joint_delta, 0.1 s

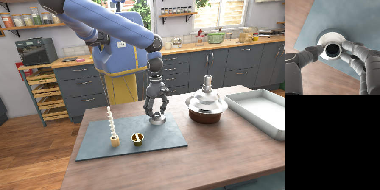R joints 112 25 -126 112 -61 5 -103, 711 -108 833, 6 -3 -100, 10 -99 4, 41, tips 0 -32 177, 15 31 178, -15 31 178. Torso joints 626. Base. Camera 1309 -487 1275, -81 41 -42, 48 87 -8

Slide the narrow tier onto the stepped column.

R500500500500500500500491t500505500i500495500m500495500 B500500500
